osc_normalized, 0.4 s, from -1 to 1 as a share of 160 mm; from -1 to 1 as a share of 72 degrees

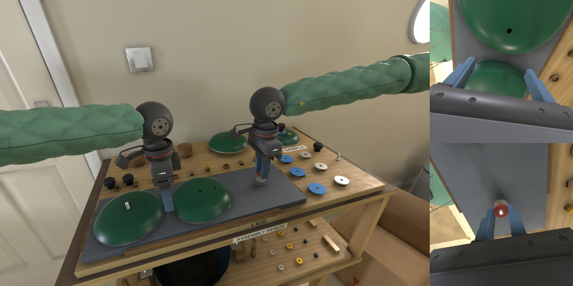R 610 -70 91, 0 0 -100, 100 -1 0, 24. L 612 210 89, 0 0 -100, 100 0 0, 90. Base. Camera 182 187 455, 85 -23 -47, -28 -96 -4

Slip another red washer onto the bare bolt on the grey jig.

[0.001, 0.002, -0.077, -0.003, 0.001, 0.000, 0.28, 0.000, 0.000, 0.000, 0.000, 0.000, 0.000, -0.63, 0.000, 0.000, 0.000]
